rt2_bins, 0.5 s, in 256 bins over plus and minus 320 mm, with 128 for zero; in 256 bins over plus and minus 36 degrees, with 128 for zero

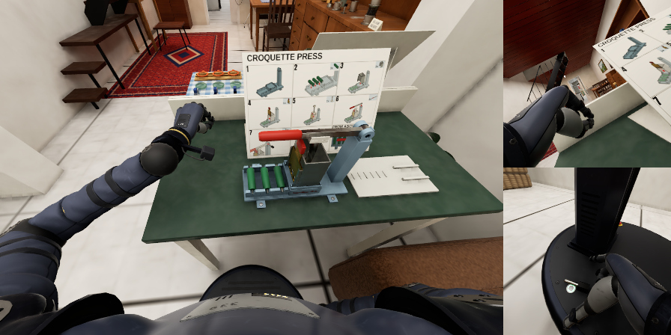R -55 -176 278, -49 -12 -86, -22 97 0, 87, tips 23 -20 120, 23 118 119, 7 45 63, -10 43 56, -22 41 51. L 574 120 882, 71 -27 -65, -66 6 -75, 0, tips 14 -38 123, 19 -49 125, 7 -44 68, -10 -41 61, -21 -40 55. Base. Head -1 52. Camera 126 -1 1206, 62 -1 -78, -2 -100 0

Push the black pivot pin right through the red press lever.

0 128 127 127 129 128 131 24 128 128 128 128 128 128 128 128 128 128 128 128 128 128 128 128 128 128 128 128 128 255 128 128 128 128 128 128 128 128 128 128 128 128 128 128 128 128 128 128 128 128
